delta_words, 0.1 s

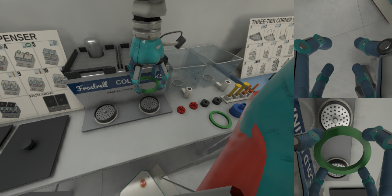R 0 191 246, 0 100 -1, -49 -1 -87, 73, tips 0 -43 123, 43 0 123, 0 43 123, -43 0 123. L -455 149 -202, -1 100 1, 77 0 64, 45, tips 0 30 123, 29 0 123, 0 -29 123, -29 0 123. Base. Head -40 47. Camera 1093, 0 73 68, 100 0 0

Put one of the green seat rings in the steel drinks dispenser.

R left 29 up 44 away 7 tipaway 0 close 15t500510499i487500498m500486498r514500498 L right 0 open 1i501500500m500499500r499500500 B500500500
